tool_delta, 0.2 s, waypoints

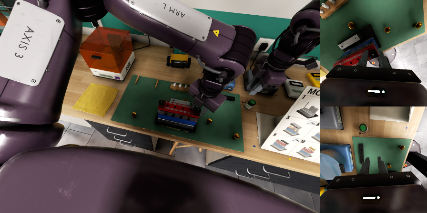R 372 414 328, 0 100 0, -12 0 -99, 24. L 150 442 250, 0 100 0, 68 0 -73, 31. Base. Camera 1360, 0 86 51, 100 0 0

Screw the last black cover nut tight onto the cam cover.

R500500500500500500500 L499499501500500449500 B500500500
